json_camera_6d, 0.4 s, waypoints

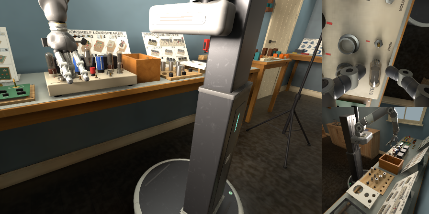R -399 -134 718, -4 91 40, 70 31 -64, 34, tips 0 -29 175, 30 123 159, 0 29 178, -30 122 159. Base. Camera 1086, 4 -91 -41
{"arm": {"position": [-0.399, -0.134, 0.718], "rotation": [0.714, -0.261, 0.650, 0.700, 0.312, -0.643], "gripper": 0.034, "thumb": [0.000, -0.029, 0.175], "index": [0.030, 0.123, 0.159], "middle": [0.000, 0.029, 0.178], "ring": [-0.030, 0.122, 0.159]}, "base": [0.000, 0.000, 0.000]}

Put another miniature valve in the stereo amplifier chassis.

{"arm": {"position": [-0.399, -0.132, 0.719], "rotation": [0.714, -0.270, 0.646, 0.700, 0.311, -0.643], "gripper": 0.004, "thumb": [0.000, -0.021, 0.173], "index": [0.030, 0.121, 0.160], "middle": [0.000, 0.017, 0.174], "ring": [-0.030, 0.119, 0.162]}, "base": [0.000, 0.000, 0.000]}
